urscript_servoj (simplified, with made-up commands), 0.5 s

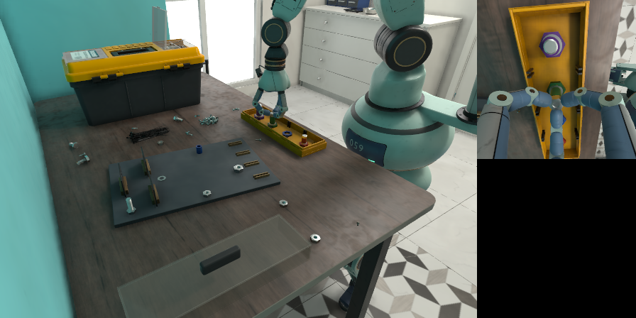R joints 36 12 134 15 26 166, 247 -196 44, -1 1 -100, -81 58 1, 15, tips 0 -16 132, 13 8 132, -13 8 132. Torso joints 161. Base. Camera 835 505 453, -46 -71 -53, -83 55 -1
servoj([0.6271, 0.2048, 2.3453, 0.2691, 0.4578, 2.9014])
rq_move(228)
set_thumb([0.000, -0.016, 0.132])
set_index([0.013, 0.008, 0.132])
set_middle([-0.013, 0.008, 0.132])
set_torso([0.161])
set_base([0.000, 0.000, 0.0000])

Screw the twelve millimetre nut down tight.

servoj([0.6268, 0.2065, 2.3399, 0.2644, 0.4636, 2.8828])
rq_move(223)
set_thumb([0.000, -0.018, 0.132])
set_index([0.015, 0.009, 0.133])
set_middle([-0.015, 0.009, 0.132])
